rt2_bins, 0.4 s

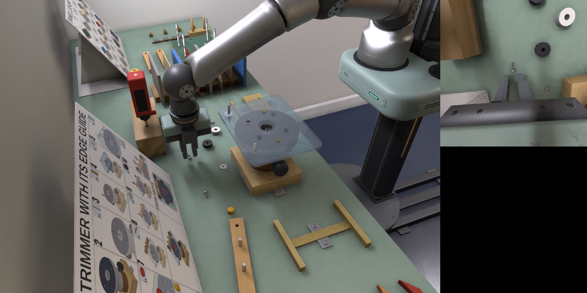R 715 133 37, -1 -11 -99, -100 6 0, 15. Base. Camera 837 805 641, -22 -72 -66, -94 33 -5

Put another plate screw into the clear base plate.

0 128 128 123 128 128 128 209 128 128 128
